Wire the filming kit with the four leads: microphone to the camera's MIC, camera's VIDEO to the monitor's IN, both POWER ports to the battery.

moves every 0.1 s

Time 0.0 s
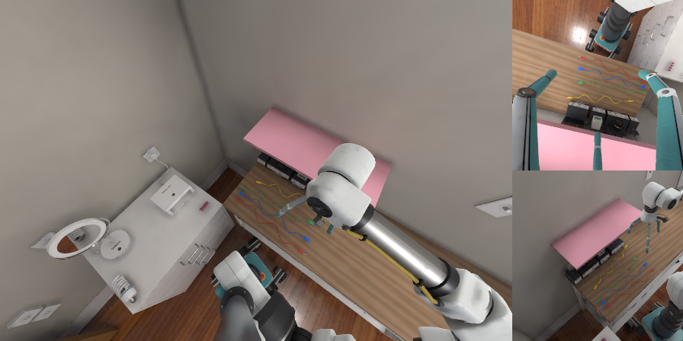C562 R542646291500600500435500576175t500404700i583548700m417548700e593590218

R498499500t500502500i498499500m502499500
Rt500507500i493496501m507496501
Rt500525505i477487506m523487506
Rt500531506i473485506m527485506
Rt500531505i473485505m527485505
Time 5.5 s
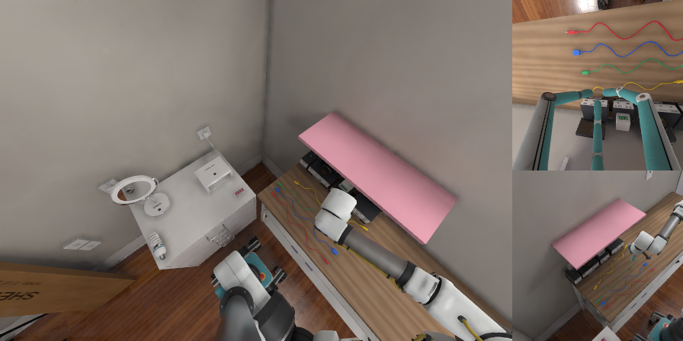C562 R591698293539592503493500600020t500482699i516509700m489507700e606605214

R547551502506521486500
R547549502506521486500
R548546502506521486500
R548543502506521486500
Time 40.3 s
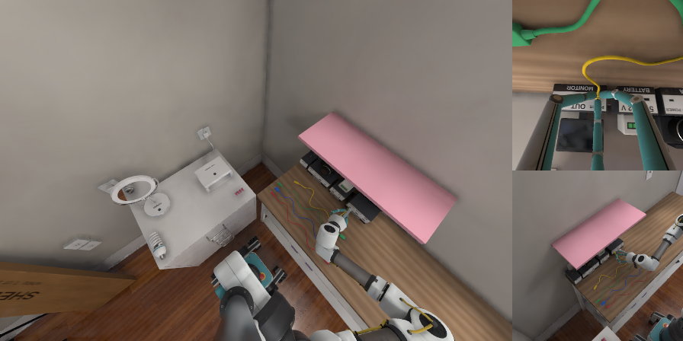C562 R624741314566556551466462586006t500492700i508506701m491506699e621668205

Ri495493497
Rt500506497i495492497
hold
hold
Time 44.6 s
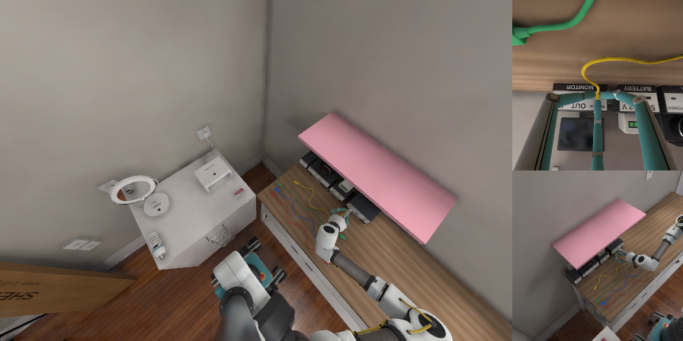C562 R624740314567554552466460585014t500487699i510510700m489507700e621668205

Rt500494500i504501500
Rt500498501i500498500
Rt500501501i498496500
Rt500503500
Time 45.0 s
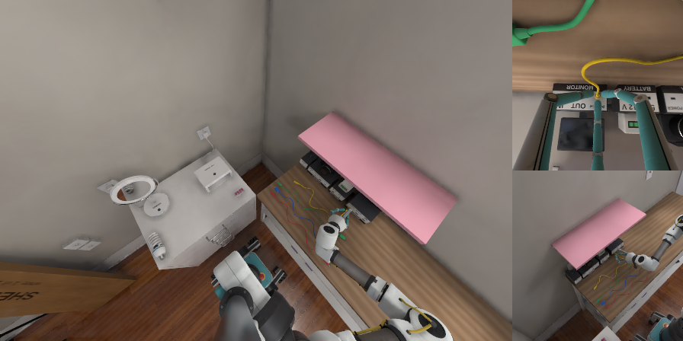C562 R624740314567554552466460585015t500486700i511508700m489507700e621668205

hold
hold
R492488499499496500500i500499499
R484479498499492500500
R475476500498486499500
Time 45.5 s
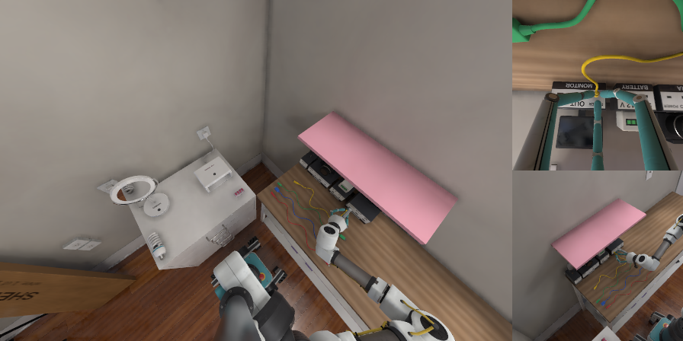C562 R623738314565554554463460584013t500487699i511507699m489507700e621667203

R470481504498481499500i501500500
R469488509498477499500e501495477
R469493511497475499500e501499475
R470495513497475499500e500498480
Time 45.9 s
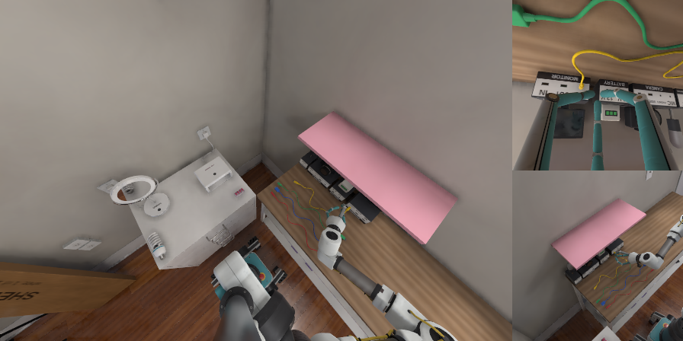C562 R613734317552555566445463575014t500487699i511506699m489507700e622664198

R471496515497475499500e501493484
R472497518498475500500e501489489
R474498520498474500500
R475498521498474500500
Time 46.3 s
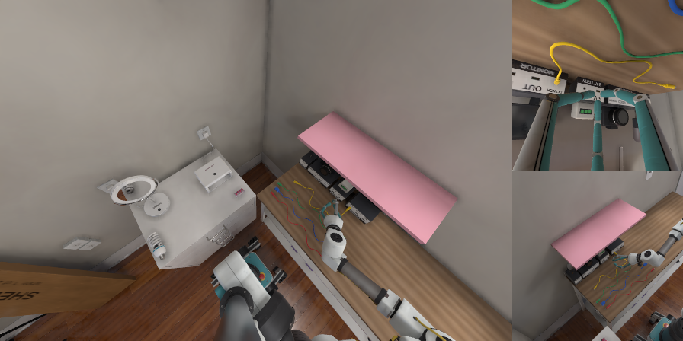C562 R604733322535557575428465560014t500487699i511506699m489507700e622662194

R475499522497474499500
R475498523497475499500
R475498525497475499500
R477498526497475499500
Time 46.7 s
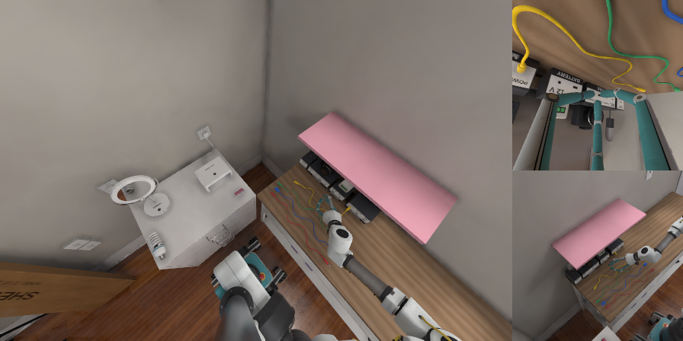C562 R593733330511559580412468536014t500487699i511506699m489507700e622657197

R477499526497474500500
R477499527497474500500
R477500527498475500500
R477500527498475499500
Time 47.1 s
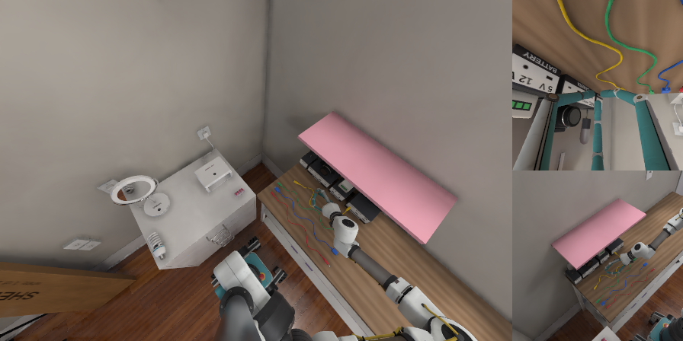C562 R585734339488562578406469511014t500487699i511506699m489507700e621650205

R477501528497475499500
R477501528497475499500
R476502528497475499500
R476503528497475499500e483488551
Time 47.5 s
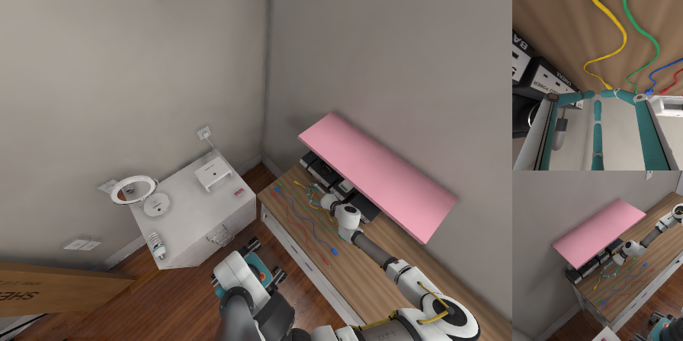C562 R576735347468564570406469485014t500487699i511506699m489507700e618643220

R476504528497475499500e481494551
R478506524497477499500e481500547
R480506520498481499500
R484505515498485500500
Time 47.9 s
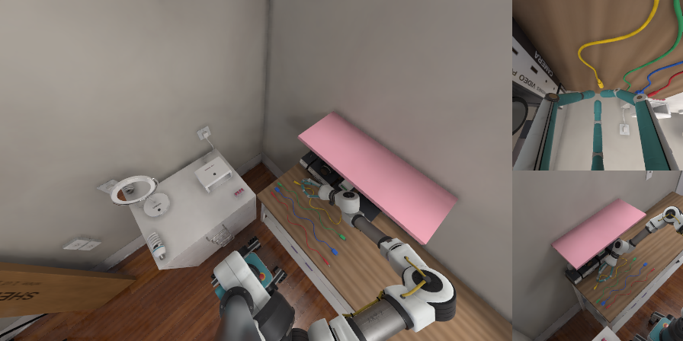C562 R568737354452566557413470462014t500487699i511506699m489507700e612641235

R487503511499489500500
R492502507
hold
hold
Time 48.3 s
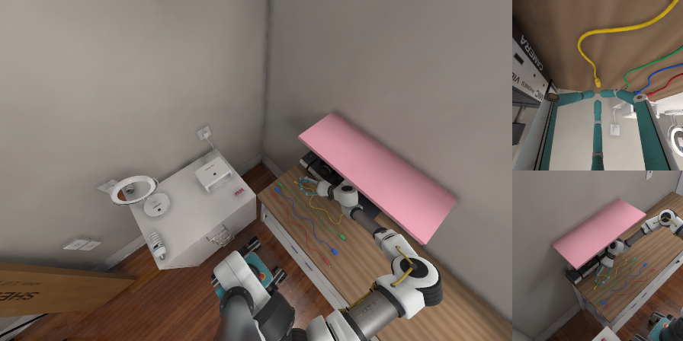C562 R565738357447567552417469454014t500487699i511506699m489507700e609642241

hold
R497504503500496500500e498511506
R495509507500493500500e496520511
R494515509500491500500e494527515
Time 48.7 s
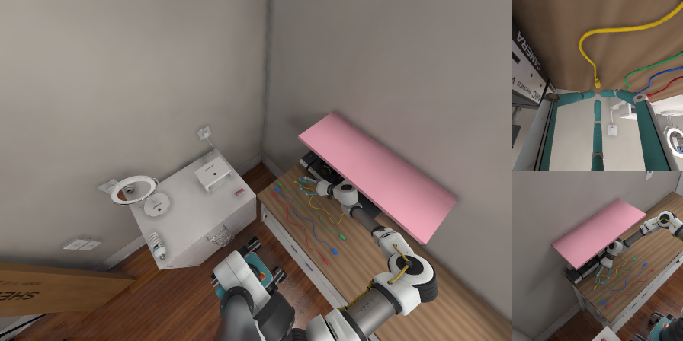C562 R564740358444567549419469450014t500487699i511506699m489507700e609644243

R494518509500491500500e494532514
R496517506500493499500e495529511
R496515504e497525507
R498512502e499521503
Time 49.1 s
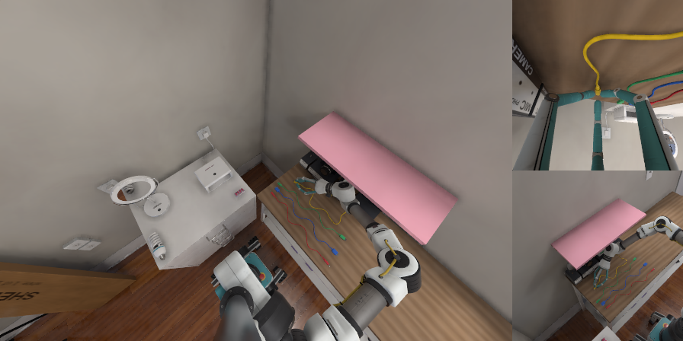C562 R563745360441567545423469445014t500487699i511506699m489507700e607653246

R498510500
R499506500500500500500
hold
hold
